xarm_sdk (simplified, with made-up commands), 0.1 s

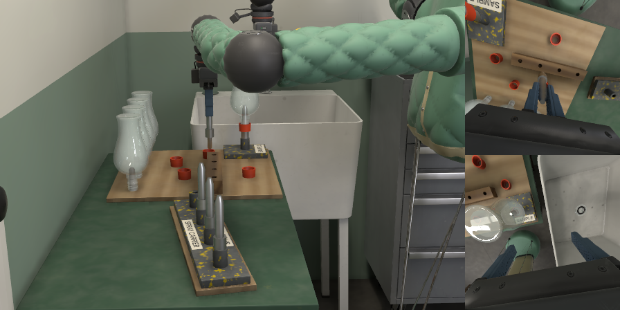R 525 -438 282, 0 0 -100, 0 -100 0, 110. L 694 -149 192, 0 0 -100, 1 100 0, 15. Base. Camera 706 1569 553, -4 -96 -27, -100 5 -1
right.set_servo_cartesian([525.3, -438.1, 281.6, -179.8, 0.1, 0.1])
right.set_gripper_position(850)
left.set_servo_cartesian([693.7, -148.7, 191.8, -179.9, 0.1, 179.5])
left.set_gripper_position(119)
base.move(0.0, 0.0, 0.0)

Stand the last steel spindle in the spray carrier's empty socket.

right.set_servo_cartesian([525.2, -438.0, 281.7, -179.8, 0.1, 0.1])
left.set_servo_cartesian([701.3, -97.4, 197.3, -180.1, -0.1, 179.5])
left.set_gripper_position(3)
